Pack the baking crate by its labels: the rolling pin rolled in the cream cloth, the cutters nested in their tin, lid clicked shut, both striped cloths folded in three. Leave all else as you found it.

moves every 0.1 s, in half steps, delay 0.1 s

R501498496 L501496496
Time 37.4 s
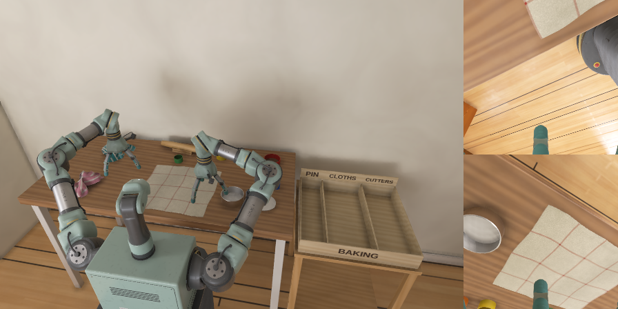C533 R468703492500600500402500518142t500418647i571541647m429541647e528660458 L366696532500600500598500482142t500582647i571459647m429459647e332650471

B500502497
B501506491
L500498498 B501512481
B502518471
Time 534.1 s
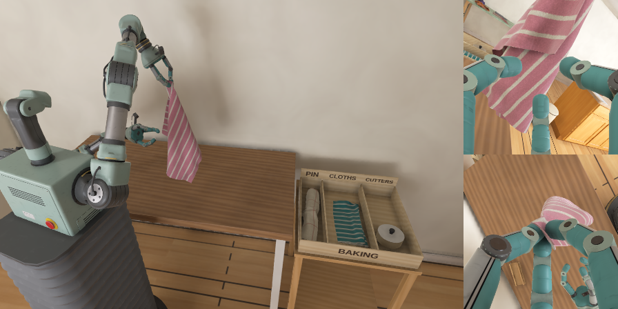C533 R433601541550586489417545467000t500496648i510508648m495505648e409574481 L402667554592484463472409470041t500529647i525486647m475486647e290699542

L481494493465502529500
L485494492465500527500
L490494491471498520500
L495496495483498512500
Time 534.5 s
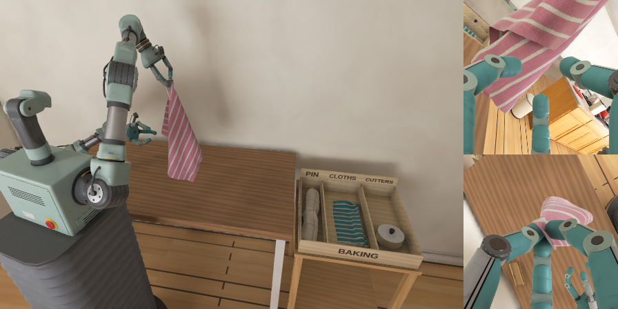C533 R433601541550586489417545467000t500496648i510508648m495505648e409574481 L399667554593491463486402487041t500529647i525486647m475486647e284694545

hold
hold
hold
hold
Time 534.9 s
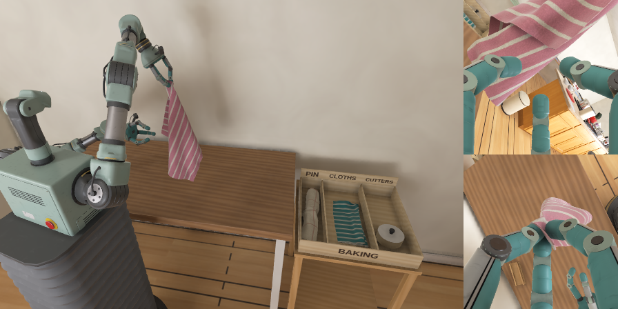C533 R433601541550586489417545467000t500496648i510508648m495505648e409574481 L398667553594494465493400498041t500529647i525486647m475486647e282692546

L495496495488500507500
L491494494475498517500
L487492493466496523500
L487492493463496526500
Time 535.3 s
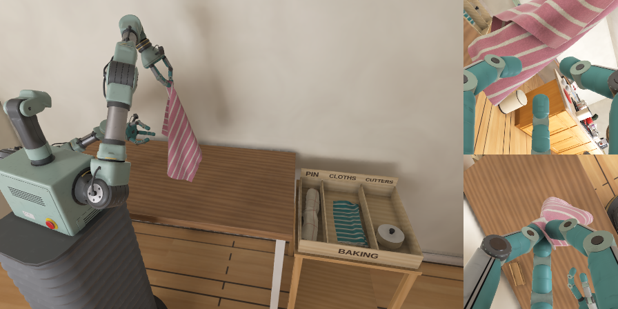C533 R433601541550586489417545467000t500496648i510508648m495505648e409574481 L397667553594495466496400503041t500529647i525486647m475486647e281691546

L488494491463496526500
L487494493463496526500
L488494491463496524500
L487492493463496524500
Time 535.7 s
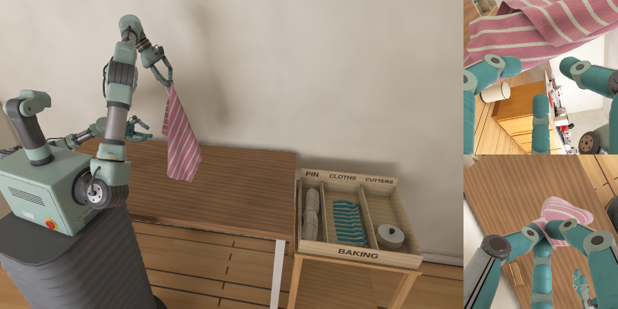C533 R433601541550586489417545467000t500496648i510508648m495505648e409574481 L395666552595502468511404525041t500529647i525486647m475486647e276685548

L490494491463498526500
L489492493463496526500
L489494493463496526500
L490494491463494524500
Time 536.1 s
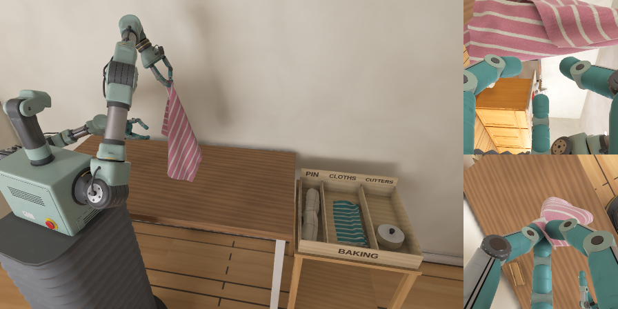C533 R433601541550586489417545467000t500496648i510508648m495505648e409574481 L393666552595508469522413543041t500529647i525486647m475486647e272678550

L492494492462494522500
L494494490460492519500e488468506
L494494490461490518500
L494494488461490518500
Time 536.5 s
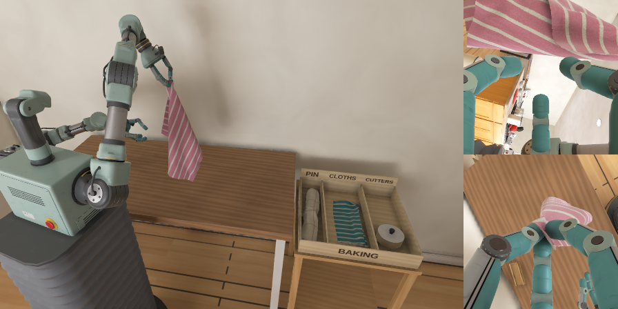C533 R433601541550586489417545467000t500496648i510508648m495505648e409574481 L391666551594514470532431565041t500529647i525486647m475486647e270672551

L496494489461490518500
L496494491460490519500
L496494491460488519500
L496494491460488519500
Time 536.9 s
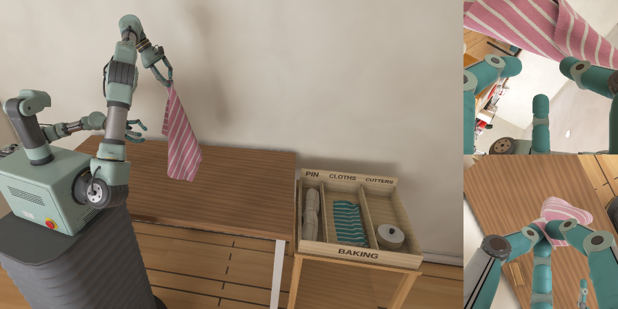C533 R433601541550586489417545467000t500496648i510508648m495505648e409574481 L390665550594517472533451581041t500529647i525486647m475486647e267667552

L496494491461488518500
L496494489461490518500
L496494489461490518500
L496494491461490518500
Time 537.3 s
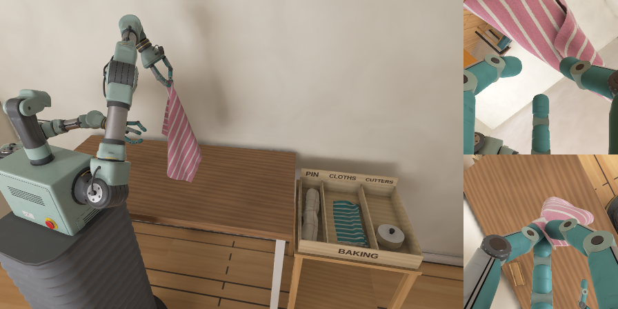C533 R433601541550586489417545467000t500496648i510508648m495505648e409574481 L389665549594521474531475592041t500529647i525486647m475486647e265661552

L496494491468492515500
L497496493477494511500
L499498494488496507500
L501498496495498503500
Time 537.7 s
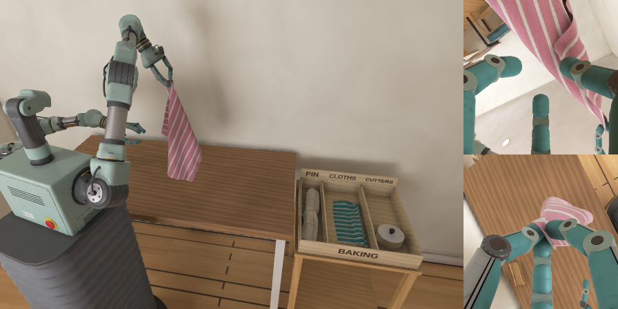C533 R433601541550586489417545467000t500496648i510508648m495505648e409574481 L389664548594524474528497596041t500529647i525486647m475486647e264657552

hold
hold
L501496496
hold
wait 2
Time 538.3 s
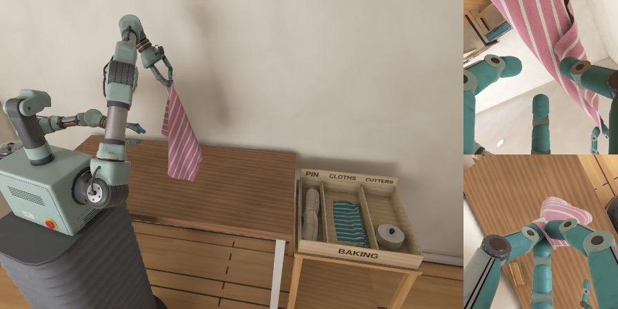C533 R433601541550586489417545467000t500496648i510508648m495505648e409574481 L388664548594524474527500596041t500529647i525486647m475486647e264656552

hold
hold
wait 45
L512494494499500498500
L522490493497500493500
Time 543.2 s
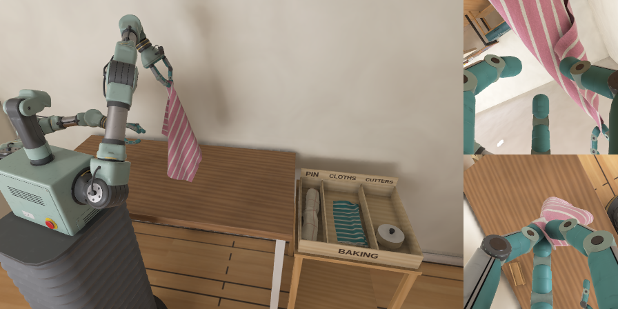C533 R433601541550586489417545467000t500496648i510508648m495505648e409574481 L388664548594524474527500596041t500529647i525486647m475486647e264656552

L537484490496502489500
L545480490495502485500
L552478488495504485500
L552478488495502485500
